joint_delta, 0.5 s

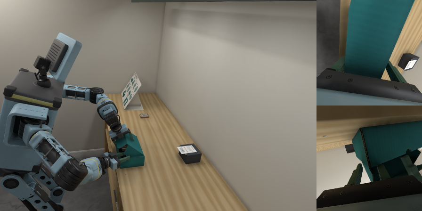R joints 93 61 -121 122 -52 -54 125, 502 -217 937, 92 38 -10, -38 92 -1, 40. L joints 105 -7 -94 78 60 -84 -4, 518 -124 965, 45 -1 -90, 89 -3 45, 95. Torso joints 462. Base. Camera 262 -1230 1754, 35 84 -41, 94 -33 10

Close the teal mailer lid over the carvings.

R501505501497497507504500 L509444470477456510546497 B500500500
